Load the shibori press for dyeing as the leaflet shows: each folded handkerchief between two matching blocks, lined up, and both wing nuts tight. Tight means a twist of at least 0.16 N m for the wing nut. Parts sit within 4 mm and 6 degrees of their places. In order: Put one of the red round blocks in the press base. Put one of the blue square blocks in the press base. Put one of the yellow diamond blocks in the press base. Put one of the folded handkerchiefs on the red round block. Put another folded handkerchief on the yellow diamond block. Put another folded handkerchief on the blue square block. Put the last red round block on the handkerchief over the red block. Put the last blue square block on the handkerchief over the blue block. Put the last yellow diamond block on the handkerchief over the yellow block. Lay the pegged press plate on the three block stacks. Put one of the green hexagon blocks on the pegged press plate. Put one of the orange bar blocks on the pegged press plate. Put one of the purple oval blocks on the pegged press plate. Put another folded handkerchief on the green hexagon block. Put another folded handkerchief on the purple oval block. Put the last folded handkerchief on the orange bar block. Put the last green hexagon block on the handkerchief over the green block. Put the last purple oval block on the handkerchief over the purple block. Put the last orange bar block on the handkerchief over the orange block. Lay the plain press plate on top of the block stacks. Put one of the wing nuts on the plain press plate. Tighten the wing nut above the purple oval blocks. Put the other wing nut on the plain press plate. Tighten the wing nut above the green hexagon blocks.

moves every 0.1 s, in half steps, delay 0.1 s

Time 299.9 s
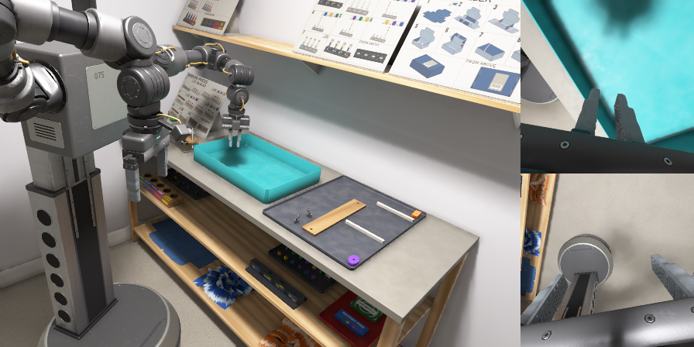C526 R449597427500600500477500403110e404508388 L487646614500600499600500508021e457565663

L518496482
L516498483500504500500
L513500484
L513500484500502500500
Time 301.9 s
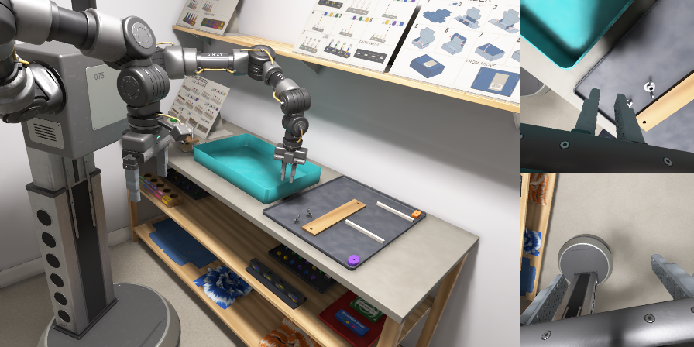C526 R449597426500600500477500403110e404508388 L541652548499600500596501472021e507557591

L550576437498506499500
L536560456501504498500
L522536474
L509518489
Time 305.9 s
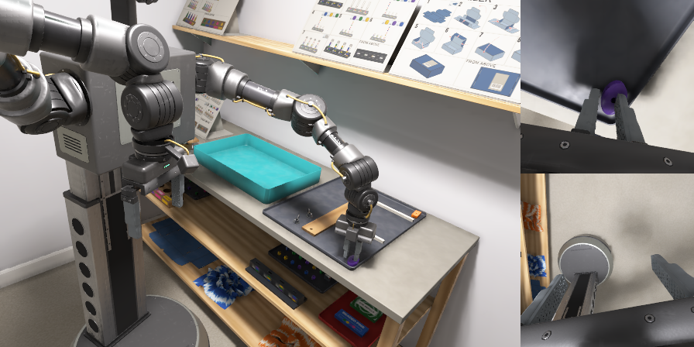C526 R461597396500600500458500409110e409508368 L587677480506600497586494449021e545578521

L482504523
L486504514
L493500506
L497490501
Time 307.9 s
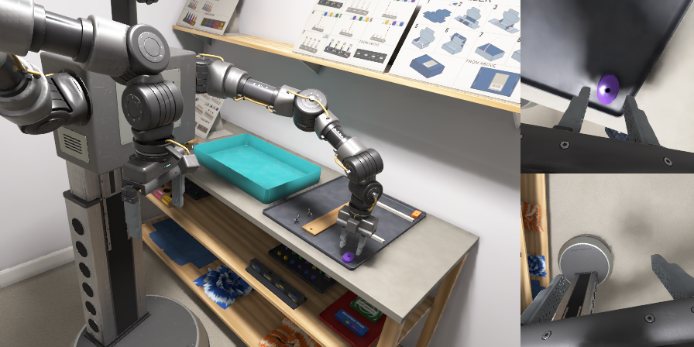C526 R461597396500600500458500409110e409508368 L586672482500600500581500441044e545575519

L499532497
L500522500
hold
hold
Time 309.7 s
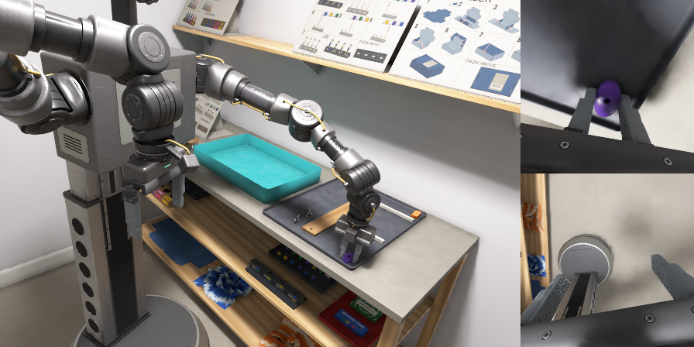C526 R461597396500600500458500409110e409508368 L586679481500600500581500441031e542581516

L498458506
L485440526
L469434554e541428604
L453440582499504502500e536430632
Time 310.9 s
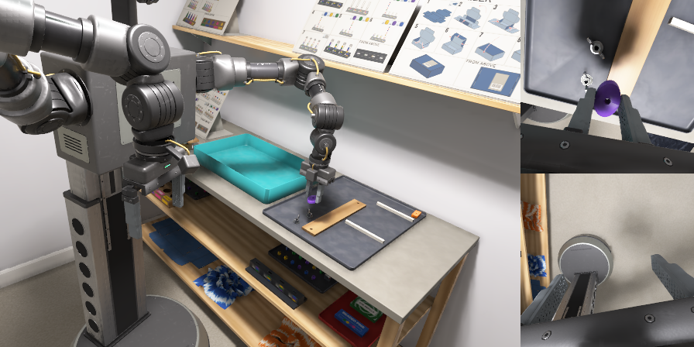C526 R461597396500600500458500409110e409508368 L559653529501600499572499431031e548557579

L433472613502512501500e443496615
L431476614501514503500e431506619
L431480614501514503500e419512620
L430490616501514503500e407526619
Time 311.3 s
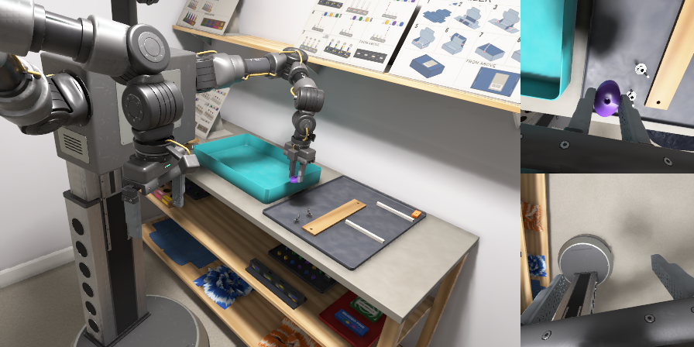C526 R461597396500600500458500409110e409508368 L545647553501600500565499424031e536556605

L433496613502514501500
L445500594502512501500
L454500574502510501500
L460500564502508501500e424520553
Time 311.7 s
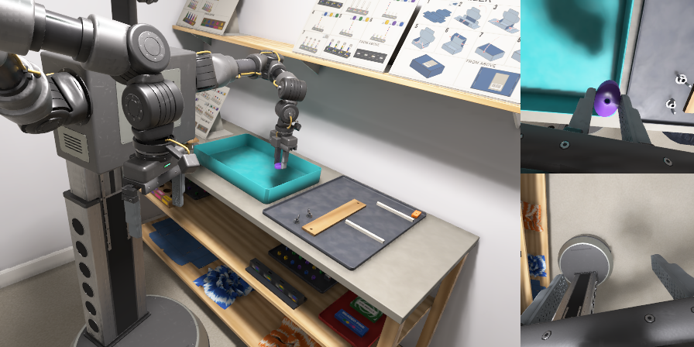C526 R461597397500600500458500409110e409508368 L532646575500600500558499418031e516562628

L457502571500508500500e413506553
L446502592500510500500e386488561
Re497506501 L434500611500512500500e366466557
L431498614500514500500e363438542
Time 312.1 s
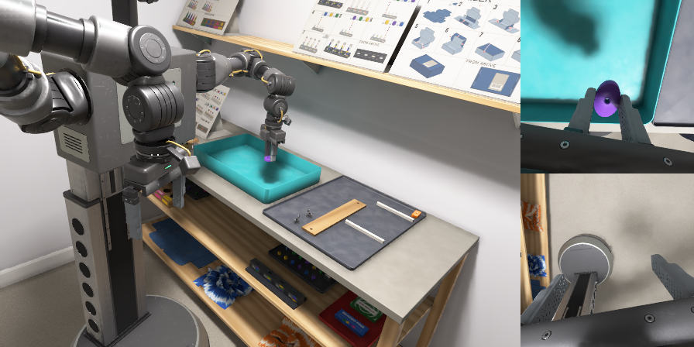C526 R462597396500600500458500409110e409508368 L522647592500600500552500415031e496564640

L433498615500512500500e370424526
L436498612503512499500e372438516
L436498612501512498500e370462506
L433500613500510500500e376476500
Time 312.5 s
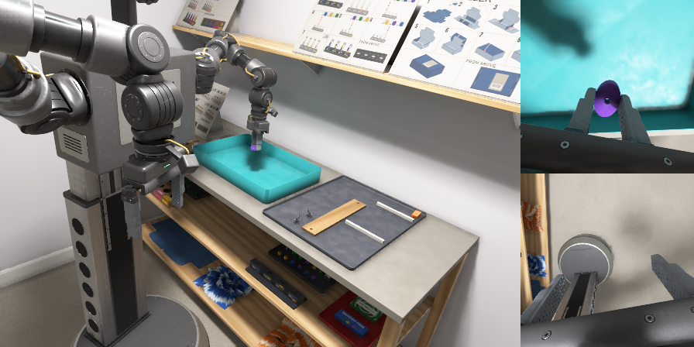C526 R461597396500600500458500409110e409508368 L508646617500600500544500410031e467551647

L431500612500508500500e390484493
L431500614500508500500e408486487
L435500609500508500500e426490486
L438498606e443492487
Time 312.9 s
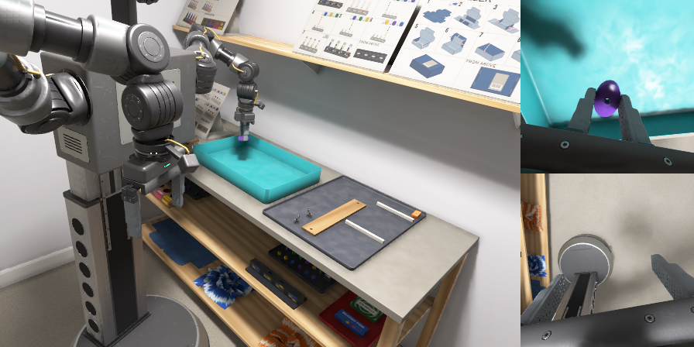C526 R461597397500600500458500409110e409508368 L494647641500600499538499408031e443547646

L448500589
L460500564
L478500538
L491500516502500501500
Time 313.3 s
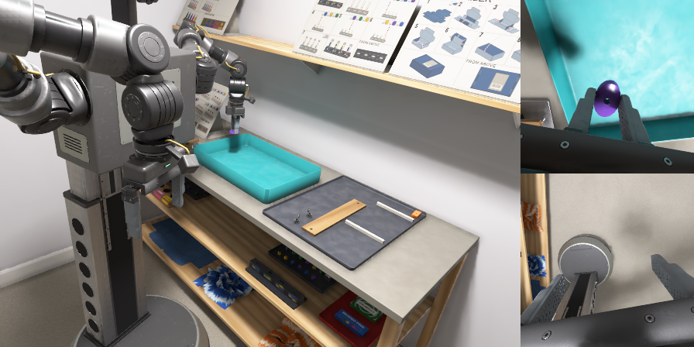C526 R461597397500600500458500409110e409508368 L484646658500600499537499407031e434545644

hold
hold
hold
hold
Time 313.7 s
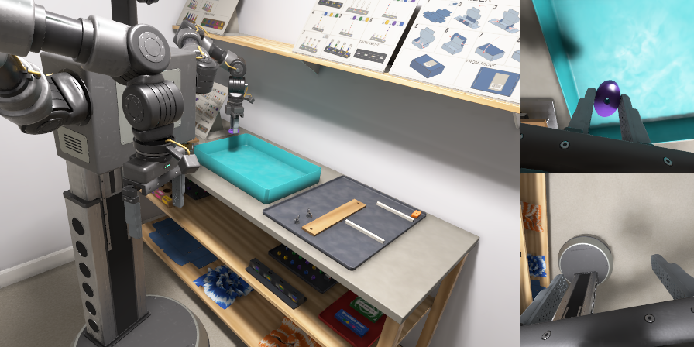C526 R461597396500600500458500409110e409508368 L483646659500600500537500407031e433545644

hold
B492500507
B478500521
L491500505 B462499531
R489492511 B452499535
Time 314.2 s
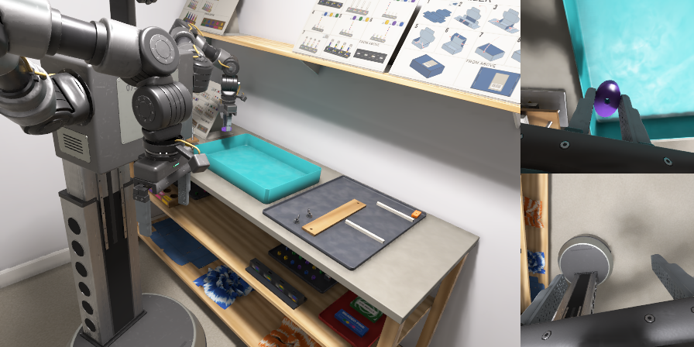C526 R464598402499600500463500407110e412508370 L471646665499600501542501409031e424545647

B447499539
B451499538
B459500532
B475501519
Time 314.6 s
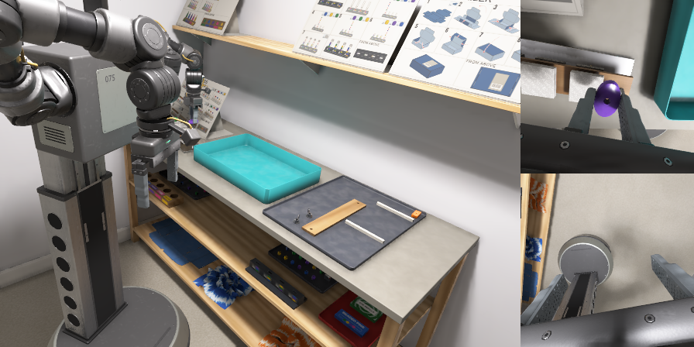C526 R455596422501600500475500403110e410508382 L428647683501600500553499415031e387545657

R508506492 L510498496
hold
hold
hold
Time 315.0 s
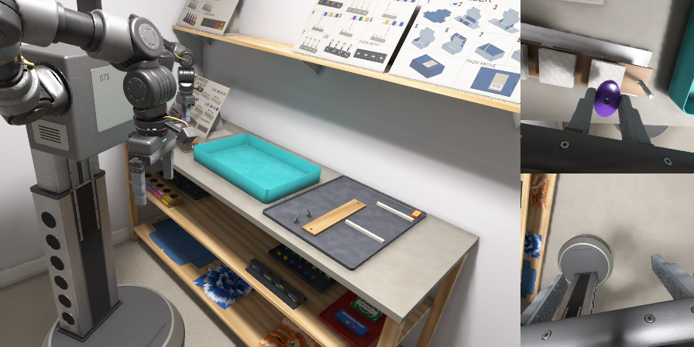C526 R454597423500600500477500403110e408508385 L424646685500600500554500416031e378545660

hold
hold
hold
hold
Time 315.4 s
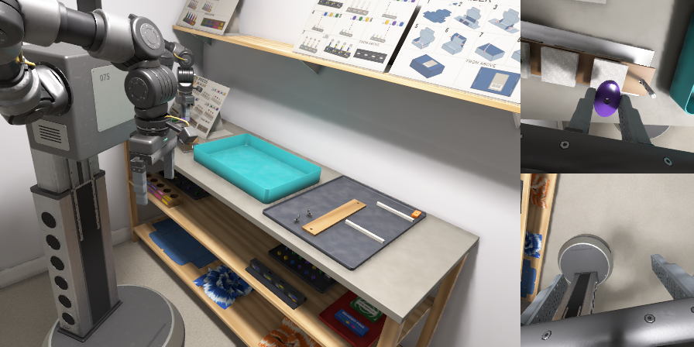C526 R454596424500600500477500403110e409508385 L422647685500600500555500416031e377545660

hold
hold
L500516504500498500500 B500500500
L503532508500496500500
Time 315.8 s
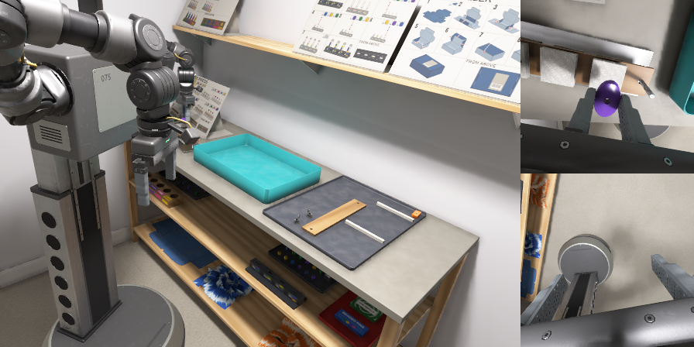C526 R455597424500600500477500403110e409508385 L423647685500600500555500416031e377545660

L506548507500496500500
L505552504500496500500
L504542502
L500526500
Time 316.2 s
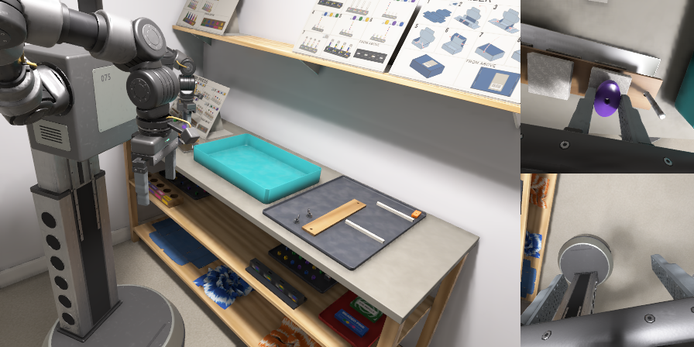C526 R455597424500600500477500403110e409508385 L424657686500600500557500418031e379551662

L498512499
hold
hold
hold
hold
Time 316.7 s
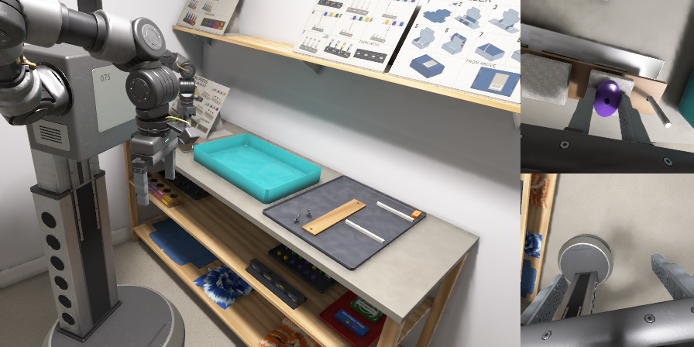C526 R454597424500600500477500403110e409508385 L424659686500600500557500418031e380553663

L500500500500500500511
hold
hold
hold
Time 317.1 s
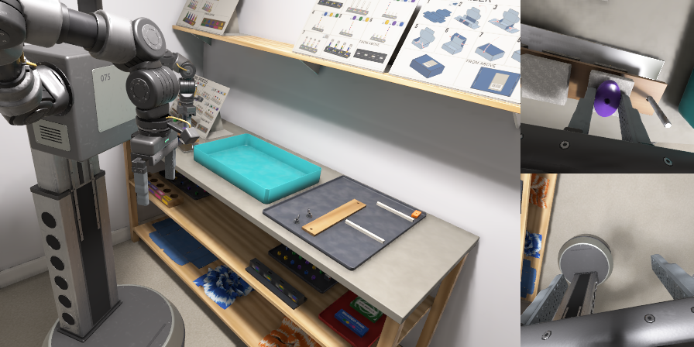C526 R454597424500600500477500403110e409508385 L424659686500600500557500418035e380553663

hold
hold
L500488500
L500468500
L508448501e498468495
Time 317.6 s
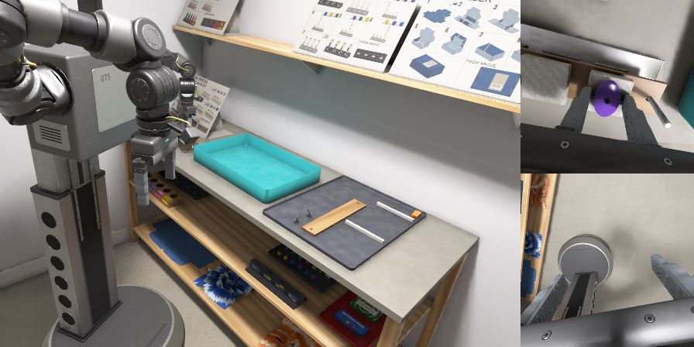C526 R454597424500600500477500403110e409508385 L424658686500600500557500418042e380553663

L524438506e509468499
L545452512500488500500
L566480519500466500500
L573502522498446499477
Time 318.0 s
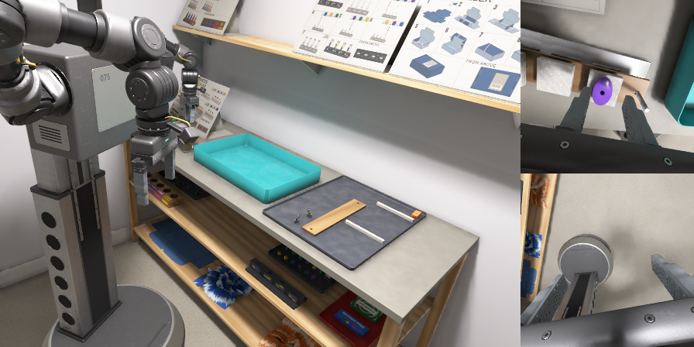C526 R454597423500600500477500403110e409508385 L429647687500600500560500420042e382547663

L570508520498430499500
L556508517500422500500e547530517
L548506514502422501500e540532514
L545504512500422500500e545512512
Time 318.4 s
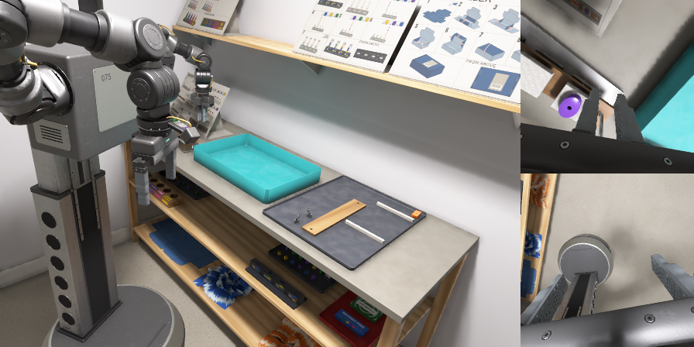C526 R455597424500600500477500403110e409508385 L443648692500600500590500457019e394552667

L546506510500420500500
L543508511500420500500
L543506511500420500500e543506507
L538506512500420500500
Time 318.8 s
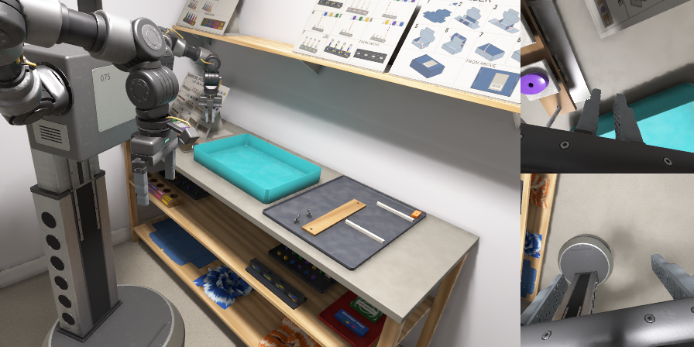C526 R454597424500600500477500403110e409508385 L453649694500600500599500514019e403555670

L539506510500420500500
L539504510500420500500e546506504
L538506512500420500500
L538506512502420501500
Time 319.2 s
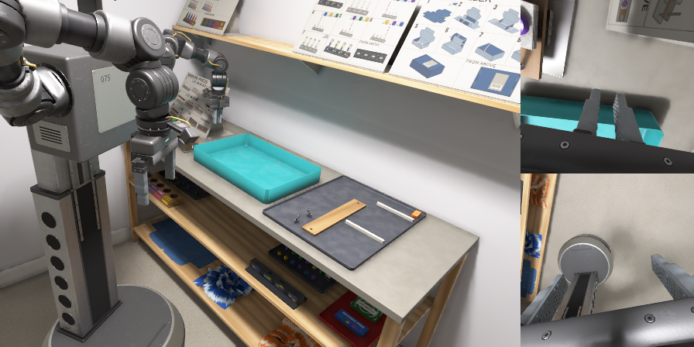C526 R454597424500600500477500403110e409509385 L461651696500600500574500567019e412557671

L540506512500420500500e542506503
L539506510500422500500
L538506512500420500500
L541506511500420500500
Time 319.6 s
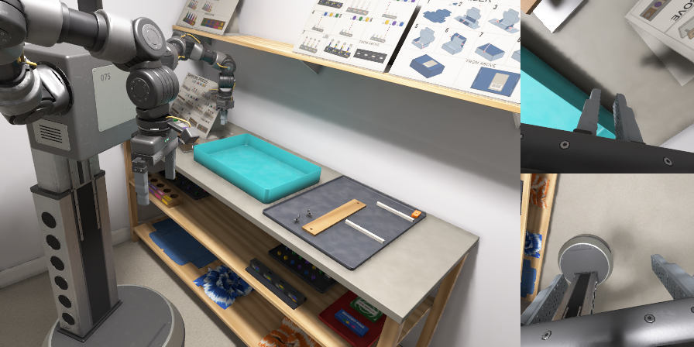C526 R454597424500600500477500403110e409508385 L470652699500600500524500597019e421558671

L543506511500420500500e550508495
L547506513500422500500
L550508515500420500500
L555508514500420500500
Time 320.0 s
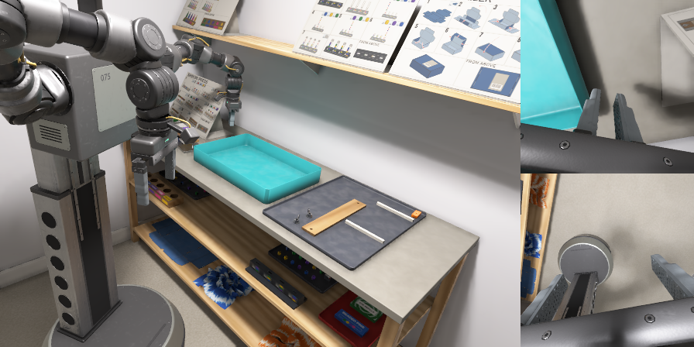C526 R454597424500600500477500403110e409508385 L479654701500600500466500594019e432561670

L562510517500422500500
L560510517500438500500
L553508513502464501500
L537504511502486501500
